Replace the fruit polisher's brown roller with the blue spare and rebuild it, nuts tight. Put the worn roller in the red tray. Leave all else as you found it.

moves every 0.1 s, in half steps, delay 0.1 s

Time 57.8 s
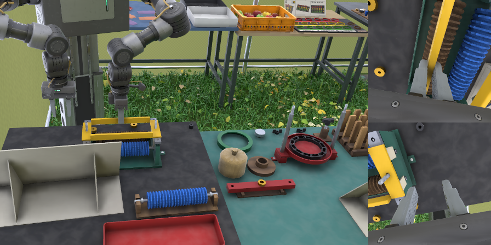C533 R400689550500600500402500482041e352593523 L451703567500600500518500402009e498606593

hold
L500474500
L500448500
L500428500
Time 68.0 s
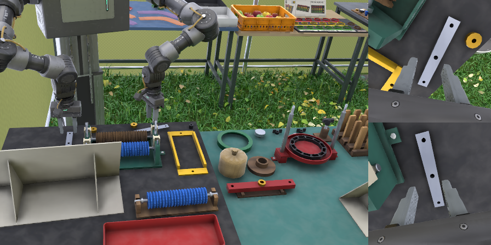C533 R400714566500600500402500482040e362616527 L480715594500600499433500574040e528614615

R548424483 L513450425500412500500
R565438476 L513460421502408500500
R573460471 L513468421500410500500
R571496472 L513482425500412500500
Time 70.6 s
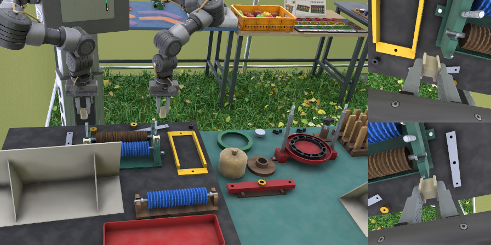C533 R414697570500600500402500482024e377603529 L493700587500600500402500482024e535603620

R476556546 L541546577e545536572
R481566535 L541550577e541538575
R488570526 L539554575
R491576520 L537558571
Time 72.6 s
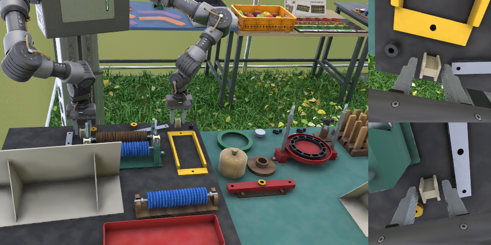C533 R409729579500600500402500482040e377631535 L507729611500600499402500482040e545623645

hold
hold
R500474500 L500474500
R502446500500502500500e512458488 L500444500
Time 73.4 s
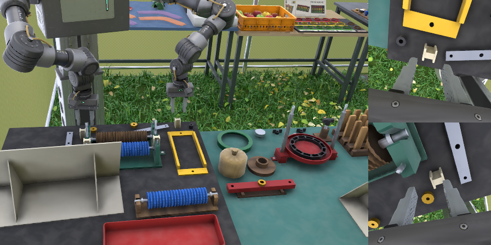C533 R414715577501600500400501501050e380621533 L507712611500600499402500482040e547613646

R579466472500582500500e544454510 L500464498502500500500
R579474472500582500500e544460514 L502486500
R579480474500582500500e539478517
R579484474500584500500e535494519
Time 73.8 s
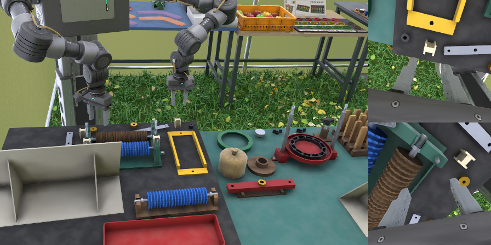C533 R432707571500600500421500561064e390612536 L508705611500600500402500482040e548607646

R577490473500582500500e535500521
R575498473500580500500
R569518476500574500500
R558540482500562498500
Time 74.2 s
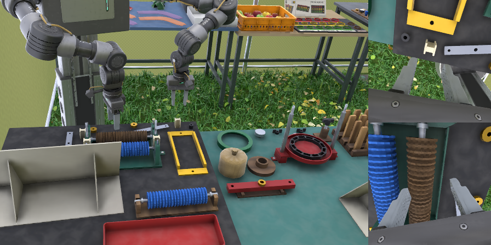C533 R447707565499600500466500594064e398614541 L507705611500600500402500482040e548608646

R535554489500536498500
R512556496500514498500
R500552498
R498544500
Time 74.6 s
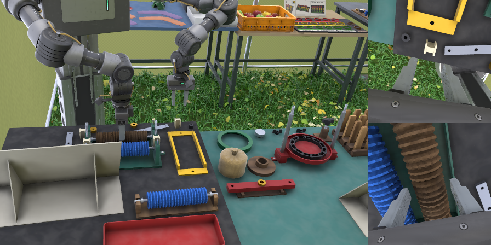C533 R452718564500600501482499598064e400623545 L507705611500600500402500482040e548608646

R500530500
R500518500498500500460 L500500500
R500506500498500500460
R498502500500500500460
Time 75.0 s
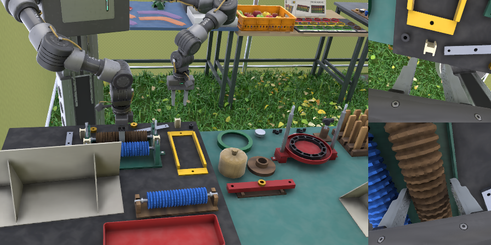C533 R452723564500600500482500598060e401626547 L507705611500600500402500482040e548608645

R498500500500500500460
R498500500500500500490
R498500500500500500490
R498500500500500500490
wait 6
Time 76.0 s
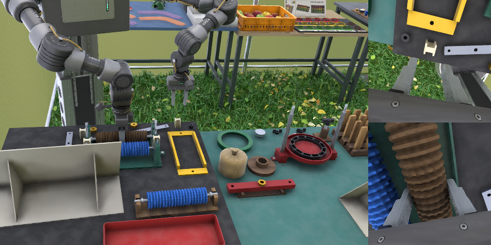C533 R452723564500600500482500598054e401626546 L507705611500600500402500482040e548608645

L498500498
hold
hold
hold
R498470500
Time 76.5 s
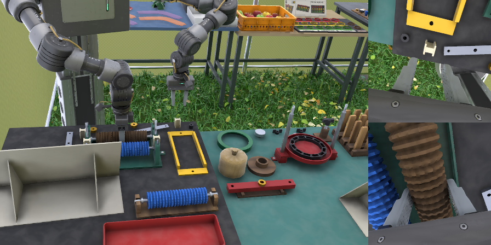C533 R452723564500600500482500598054e401626546 L507705611500600500402500482040e548608645

R498440500e500456484
R500414500
R500404500e499428480
R495398497e503410481
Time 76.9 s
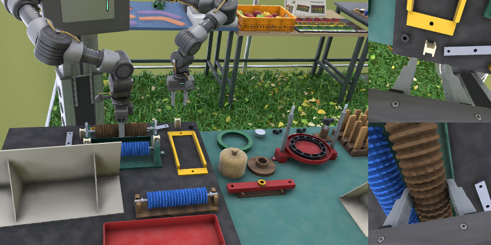C533 R451708564500600500482500598054e400615543 L507705611500600500402500482040e548608645

R493398491500502500500e497396480
R482406476500506500500e480400477 Le500500500
R470416460502510500500e463404471 L500498500
R455432442502514500500e444424464
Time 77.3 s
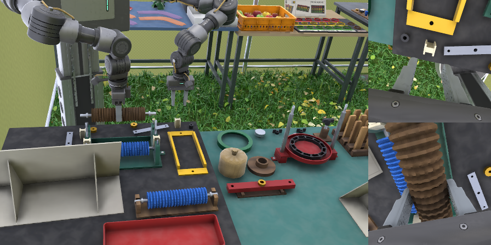C533 R448690559500600500486500599054e397595538 L507705611500600500402500482040e548608645

R443454429500516500500e436454465
R436478422500518500500e426476462
R436494418500520500500 Le500498498
R438504420500520500500
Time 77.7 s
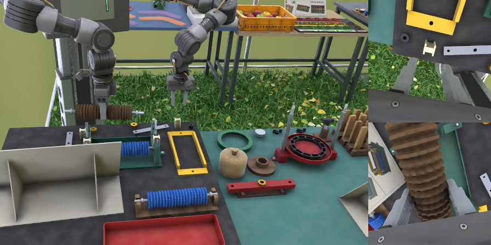C533 R435684544500600500498500600054e382589531 L507705611500600500402500482040e548608645

R440510424500518500500
R451520440500514500500
R466522458500510500500
R483516482
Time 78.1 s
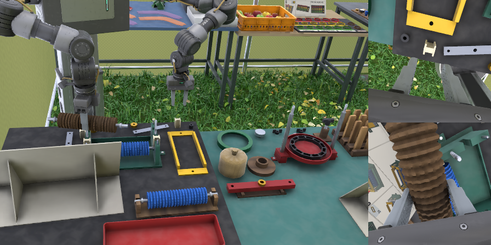C533 R425688532501600501509499600054e371592527 L507705611500600500402500482040e548607645

R495504495498502500500
hold
hold
hold
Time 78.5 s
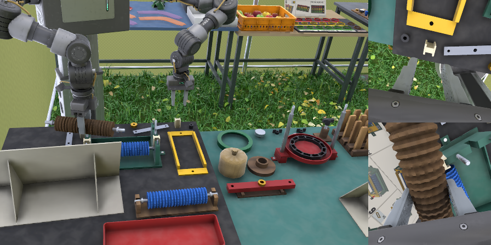C533 R425689531500600500510500600054e370592526 L507705611500600500402500482040e548607645

hold
B501500501
B505500508
B512500520
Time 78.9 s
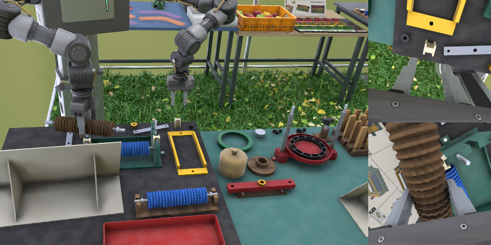C533 R426689531501600500509500600054e372592526 L508705611500600500402500482040e549607645

R504498499 B521501534
R508500499 L506504499 B530501547
R510500499 L506504501 B538502557
B543502566
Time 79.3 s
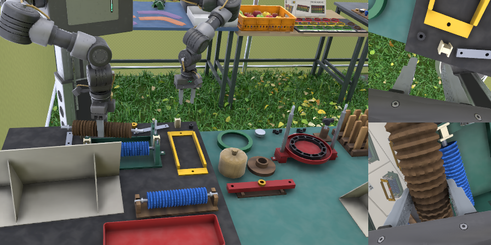C533 R449689526501600500496500600054e397592514 L520705617500600500405500469040e556607656

B546503572
B548503575
B547503574
B545503570
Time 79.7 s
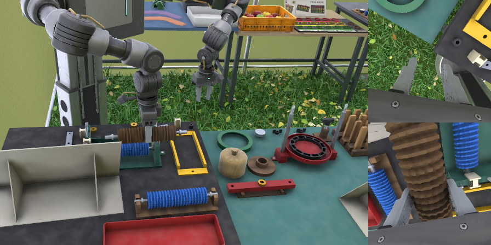C533 R485689524500600500477500597054e429592504 L537705627500600500413500451040e563607670

B541503565
B535502555
B528502543
B519501529
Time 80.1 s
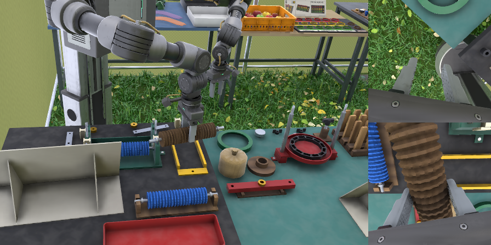C533 R518689529500600500460500591054e469592499 L551706639500600500423500436040e569607688

L494496499 B510501516
R492494497 L495496497
hold
hold
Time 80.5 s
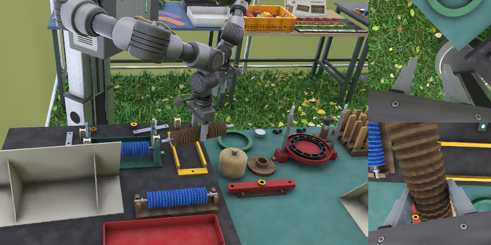C533 R524689530501600500456500590054e480592498 L553705642500600500425500433040e570607692

hold
L502502502
hold
hold
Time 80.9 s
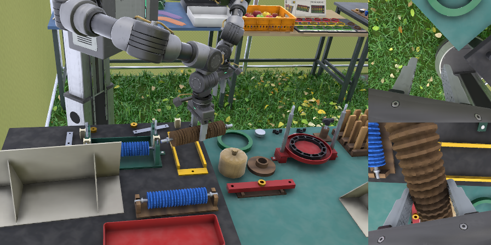C533 R525689531500600500456500590054e481592498 L553705642500600500425500433040e570607692

hold
R490502475500504500500
R484508448500506500500
R476514421500510500500
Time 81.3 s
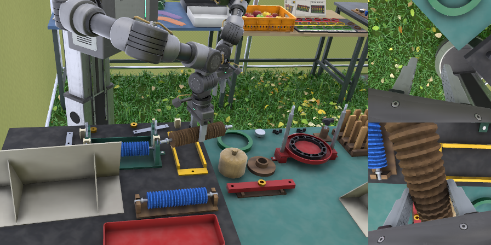C533 R523689528500600500457500590054e480592497 L553705642500600500426500433040e570607693

R473516409500512500500
R468516402500512500500
R468516404500512500500e449502457
R470514403500512500500
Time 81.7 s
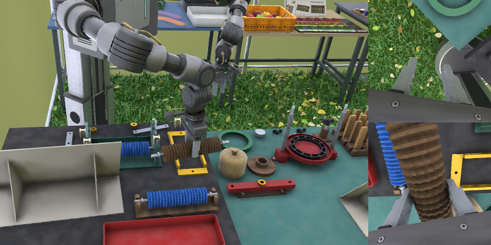C533 R517694507500600500466500594054e467595486 L553705642500600500426500433040e570607693

R472514405500512500500
R470516403498514500500
R470516403498514498500
R470516403500512498500
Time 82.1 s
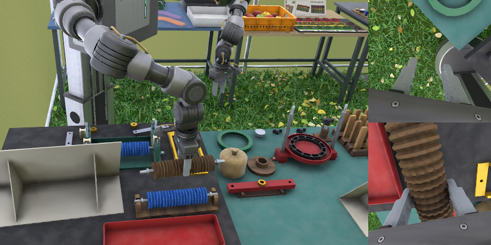C533 R511697490500600500473500596054e460596482 L553705642500600500426500433040e570607693

R470516407500512500500e471508482
R477512423500510500500e482504488
R483506442498508500500
R491500469
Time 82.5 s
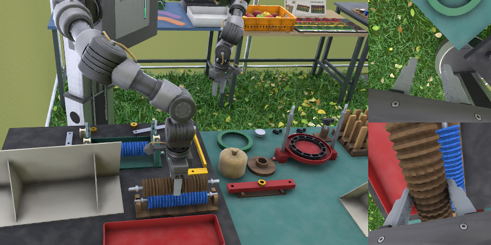C533 R506701472501600501481500598054e453599478 L553705642500600500426500433040e570607693

R497500490
R500496500
hold
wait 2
R493510477496500499500
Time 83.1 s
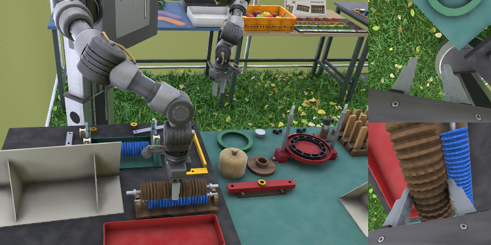C533 R505701470500600500482500598054e453599478 L553705642500600500426500433040e570607693

R489526451490500497500
R481542426483500496500
R480550416481500497500
R480560418481502497500
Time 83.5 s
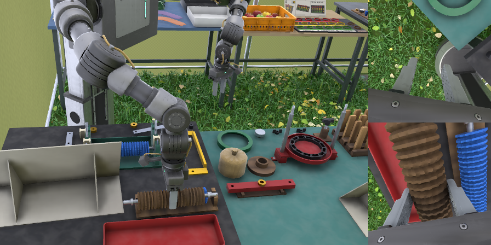C533 R502708459502600492482508598054e451605477 L553705642500600500426500433040e570607693

R484564430483502496500
R490562457
R496554484
R500548500
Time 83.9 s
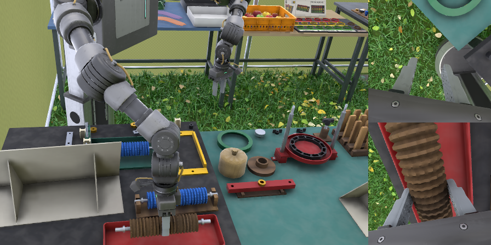C533 R499721447503599484483517597054e453615480 L553705642500600500426500433040e570607693

R500542502
R500530502
R500522500498500500514
R500510500498500500510
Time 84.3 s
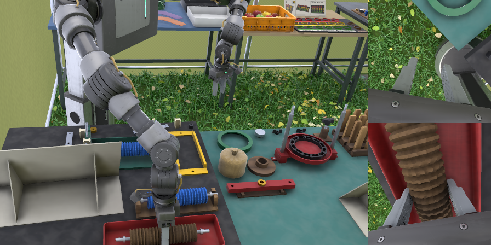C533 R499729447503599483483517597054e455621483 L553705642500600500426500433040e570607693

hold
hold
hold
hold
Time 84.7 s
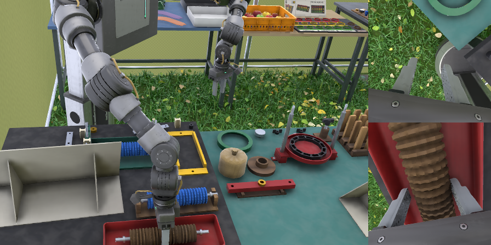C533 R499730447503598483483518597064e456622483 L553705642500600500426500433040e570607693

hold
hold
hold
R499482504
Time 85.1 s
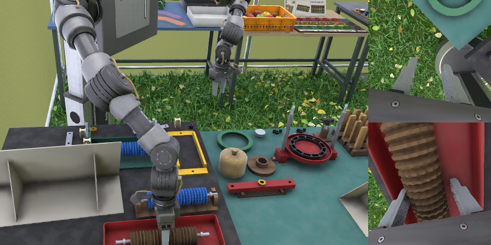C533 R499730447503598483483518597064e456622483 L553705642500600500426500433040e570607693

R499462506
R497446508
R498442514502500500500
R508444539504498501500
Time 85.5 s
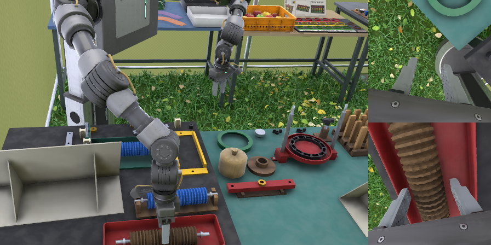C533 R499722448503598483483518597064e451614479 L553705642500600500426500433040e570607692

R517450562508498503500
R526456581510498503500
R531462586510500503514
R531468590512500502500
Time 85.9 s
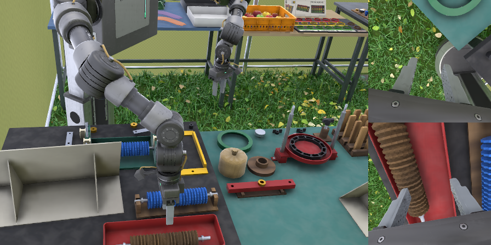C533 R503712461503599488481513597064e452608478 L553705642500600500426500433040e570607692

R531470590513498504500e528482514
R531472590513498504500e537484517
R531474586510498503500e535484517
R525478573510498503500
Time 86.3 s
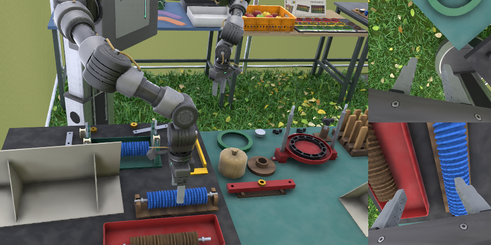C533 R510706479501600496480504598078e458604481 L553705642500600500426500433040e570607692

R518484556
R510492529504500501500
R503498510
hold
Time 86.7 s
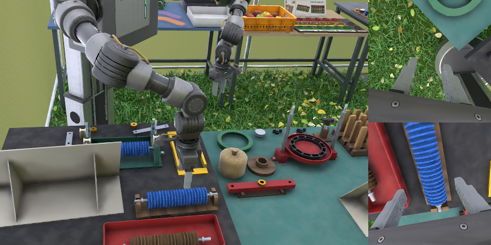C533 R514703489500600499480501598078e461604482 L553705642500600500426500433040e570607692

hold
hold
R490518497
R481538497
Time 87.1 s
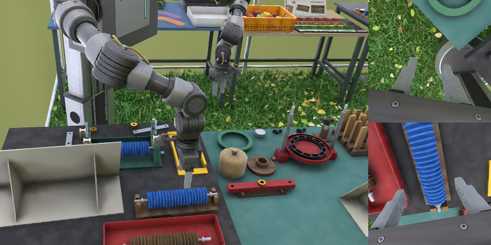C533 R513704489500600500480500598078e461604482 L553705642500600500426500433040e570607692

R475560494
R477568493
R483570496
R494560501
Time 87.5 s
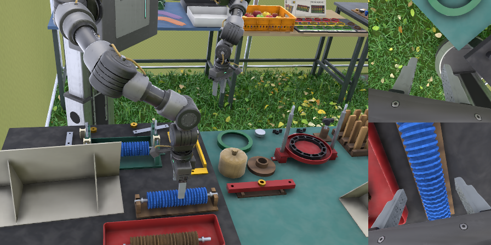C533 R509718488500600500480500598078e459613483 L553705642500600500426500433040e570607693

R500550502
R502542502
R500528500
R498518500e507506505
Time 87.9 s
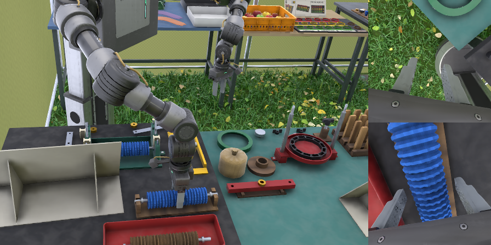C533 R509726488500600500480500598078e461619485 L553705642500600500426500433040e570607693

hold
hold
R502498500
R500500500500500500460
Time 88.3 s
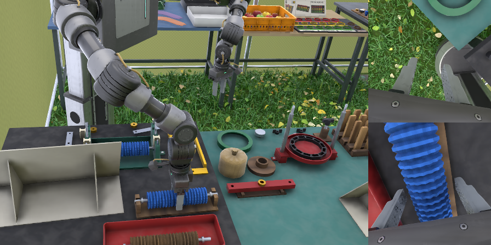C533 R509727488500600500480500598078e461619485 L553705642500600500426500433040e570607693

R500500500500500500460
R500500500500500500460
hold
R500498500500500500460
R500498500500500500490
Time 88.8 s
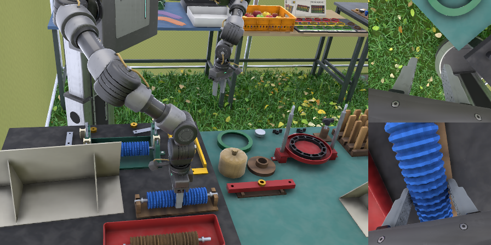C533 R509727488500600500480500598054e461619485 L553705642500600500426500433040e570607693

R500498500500500500490
R500498500500500500490
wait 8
R498484500
R498468500
R500452500
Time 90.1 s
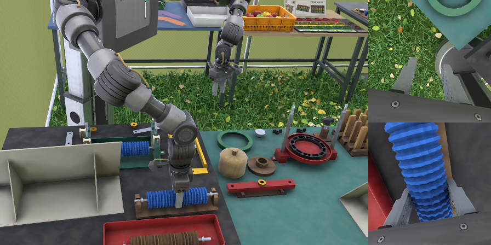C533 R509727488500600500480500598054e461618485 L553705642500600500426500433040e570607693

R501444506500498500500
R511434533500494500500
R521426564500490500500
R528426585500486500500
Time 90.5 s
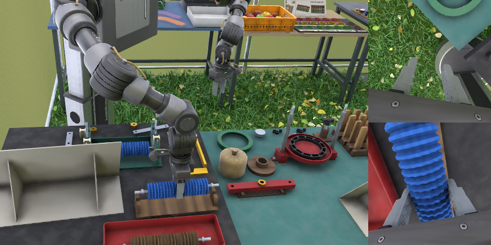C533 R510714492500600500477500597054e461610483 L553705642500600500426500433040e570607693

R532430594500484500500e542458522
R532436598502482500500e549460529
R532438598502482502500e554464537
R532440598500482502500e553466543
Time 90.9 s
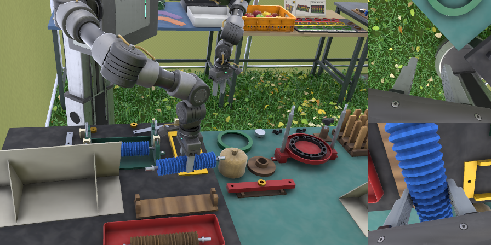C533 R517701510500600500466500594054e470602488 L553705642500600500426500433040e570607693

R532442594500484500500e553464545
R528450581500486500500
R521462564500488500500
R511478537
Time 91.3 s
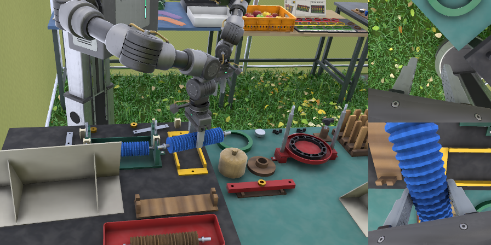C533 R523691526500600500457500590054e477597495 L553705642500600500426500433040e570607693

hold
hold
hold
R498496500
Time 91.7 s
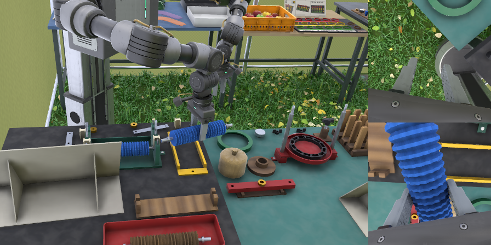C533 R524689531500600500455500589054e480595497 L553705642500600500426500433040e570607693

B498500497
B492500487
B482500474
L493496497 B473501463
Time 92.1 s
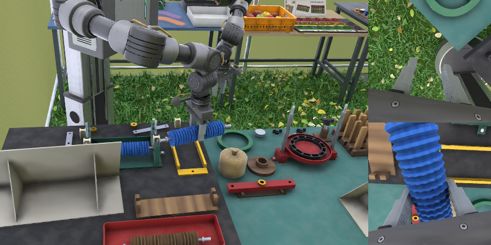C533 R520689529499600500458500591054e470595497 L552706639500600500423500436040e570607687

R488494498 B466501456
B460501448
R496494503 L498498502 B455501441
B453502434
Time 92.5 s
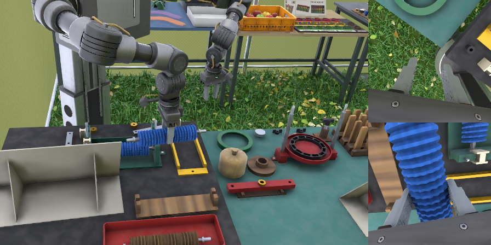C533 R488689523500600500473500596054e433595501 L539705627500600500414500450040e565607671

B453502430
B454502432
B457501437
B462501443
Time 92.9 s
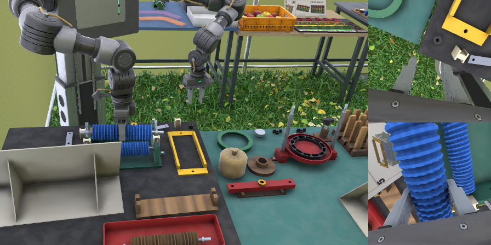C533 R449689525500600500495500600054e390595515 L520705615500600500405500469040e555607653

B469500452
B477500465
R506500499 B486499478
R506500497 L504504499
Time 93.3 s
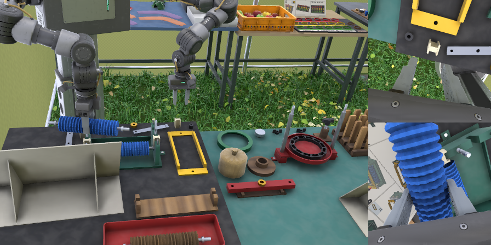C533 R426688531500600500506500600054e372595525 L508705612501600500402501481040e549607646

R506500499 L504502501
R506498499
hold
hold
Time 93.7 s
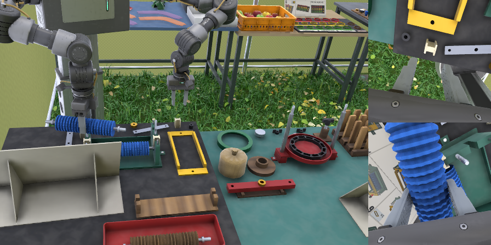C533 R425689531500600500508500600054e370595526 L508705611500600500402500482040e548607646

hold
hold
hold
hold
